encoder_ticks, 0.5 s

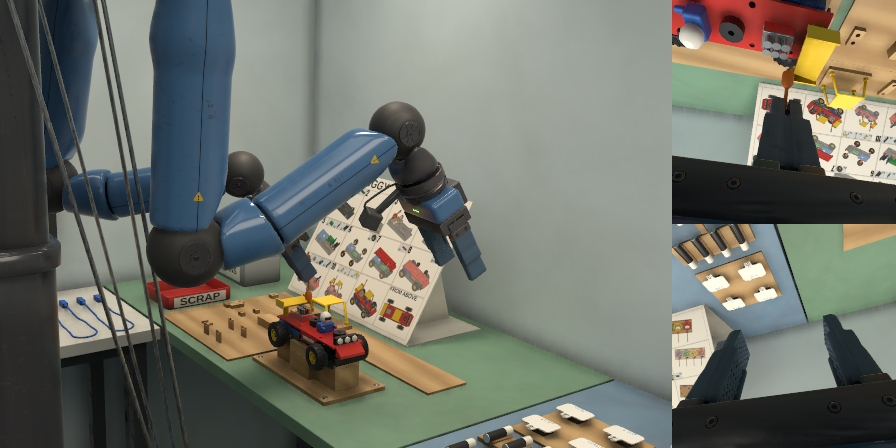R joints 11 -11 134 2 -93 -3, 439 -282 259, 50 -7 -87, 14 99 0, 68. L joints -38 -17 119 -22 -74 39, 401 63 162, 57 0 -82, 0 100 1, 2. Torso joints 796. Base. Camera -414 -1189 595, 56 80 -23, 82 -57 2
2178,1920,3572,2067,994,2015,68,1610,1850,3401,1799,1206,2492,2,796,0,0,2048

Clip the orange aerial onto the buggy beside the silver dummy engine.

2177,1920,3572,2067,994,2015,68,1613,1848,3378,1799,1232,2498,0,796,0,0,2048
